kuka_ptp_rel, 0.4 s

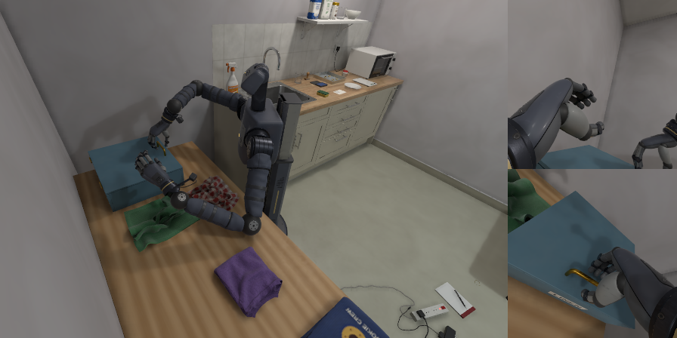R joints 98 33 -90 107 70 -67 51, 542 -33 958, 0 0 -100, 88 48 0, 36, tips 15 22 125, 21 72 125, 4 73 126, -12 73 122, -28 76 109. L joints 9 43 2 110 155 -28 -48, 529 239 1081, 36 -93 3, -57 -24 -78, 42, tips 15 -18 124, 21 -75 125, 4 -75 125, -12 -76 122, -28 -78 109. Torso joints 599. Base. Camera 291 1092 1690, -18 -76 -62, -98 16 9

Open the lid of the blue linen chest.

R: PTP_REL {A1 -0.09, A2 0.37, A3 -0.02, A4 0.30, A5 -0.10, A6 0.17, A7 0.01}
R: GRIP(36.1)
L: PTP_REL {A1 -0.10, A2 2.44, A3 -1.99, A4 0.27, A5 6.32, A6 1.21, A7 -5.41}
L: GRIP(41.8)
SET_torso({t1 0.9})
